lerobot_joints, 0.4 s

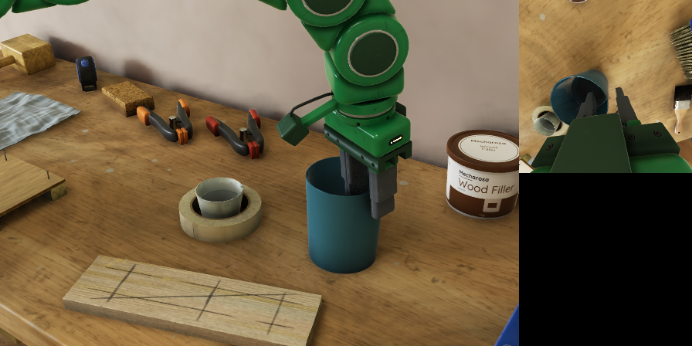R joints -38 18 7 9 -1 27 -26, 752 400 114, 6 16 -98, 78 -63 -6, 38. Camera 851 -266 531, -29 82 -50, 95 32 -3
{"j1.pos": -37.9, "j2.pos": 18.5, "j3.pos": 7.4, "j4.pos": 8.5, "j5.pos": -1.3, "j6.pos": 27.4, "j7.pos": -25.7, "grip.pos": 40}

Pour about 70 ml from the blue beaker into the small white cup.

{"j1.pos": -39.7, "j2.pos": 17.8, "j3.pos": 8.4, "j4.pos": 5.8, "j5.pos": -2.9, "j6.pos": 31.5, "j7.pos": -26.0, "grip.pos": 40}
